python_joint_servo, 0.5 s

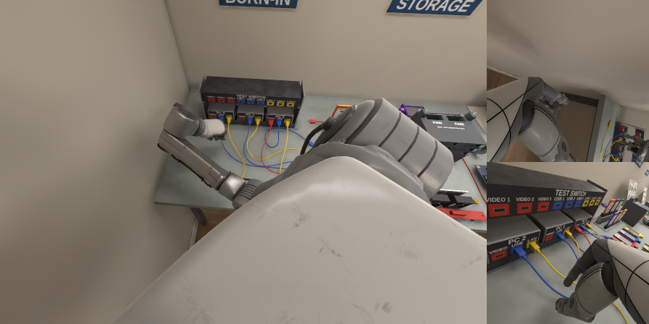R joints 17 -1 -2 87 -40 -110 116, 547 -355 88, 21 -11 -97, -44 -90 0, 11, tips 15 31 135, 16 70 136, 7 47 77, -11 43 71. L joints -34 56 -51 109 27 28 119, 206 228 51, 33 -93 15, -67 -11 74, 104, tips 9 10 133, 25 -112 135, 6 -113 135, -11 -113 131. Torso joints 912. Base. Head -47 59. Camera 99 -48 751, 36 -38 -85, -73 -69 0
right.servo_j([0.300, -0.023, -0.035, 1.512, -0.704, -1.925, 2.027])
right.gripper.move(0.011)
right.move_thumb(0.015, 0.031, 0.135)
right.move_index(0.016, 0.070, 0.136)
right.move_middle(0.007, 0.047, 0.077)
right.move_ring(-0.011, 0.043, 0.071)
left.servo_j([-0.592, 0.969, -0.886, 1.900, 0.472, 0.490, 2.072])
left.gripper.move(0.104)
left.move_thumb(0.009, 0.010, 0.133)
left.move_index(0.025, -0.112, 0.135)
left.move_middle(0.006, -0.113, 0.135)
left.move_ring(-0.011, -0.113, 0.131)
torso.move(0.912)
base.move(0.000, 0.000, 0.000)
head.move(-0.814, 1.022)

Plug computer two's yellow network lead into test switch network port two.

right.servo_j([0.166, -0.018, -0.280, 1.667, -0.658, -1.885, 1.853])
right.move_middle(0.007, 0.047, 0.080)
right.move_ring(-0.011, 0.044, 0.071)
left.servo_j([-0.592, 0.969, -0.886, 1.900, 0.473, 0.488, 2.072])
